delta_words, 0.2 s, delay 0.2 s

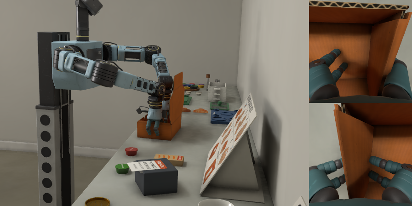R 13 489 1695, 0 100 0, 25 0 97, 30, tips 19 -22 109, 19 24 109, -19 24 110, -19 -23 109. L 63 484 1892, 1 100 4, 24 -4 97, 76, tips 19 40 131, 19 -53 130, -19 -39 130, -19 38 131. Base. Camera 502, 0 19 98, 100 -2 0

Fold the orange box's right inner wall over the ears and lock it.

R left 1 down 3 near 7 tipaway 0 close 17t500502498i500496497m500496497r500504498 L down 9 away 2 tipaway 2 close 17t500499500i500512502m500505500r500496500 B500500500
